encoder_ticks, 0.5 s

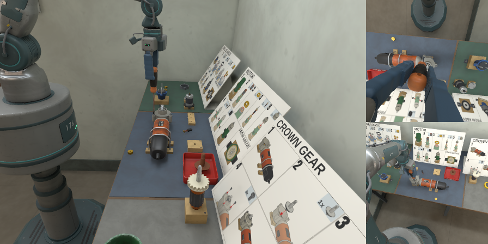R joints -5 19 111 -2 50 18, 513 37 239, 0 -2 -100, 21 98 -2, 31. Torso joints 250. Base. Camera 586 -845 513, 6 87 -48, 100 -4 4
1991,2262,3309,2028,2620,2258,31,250,0,0,2048

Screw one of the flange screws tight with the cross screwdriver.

2003,2289,3274,2027,2635,2988,22,250,0,0,2048
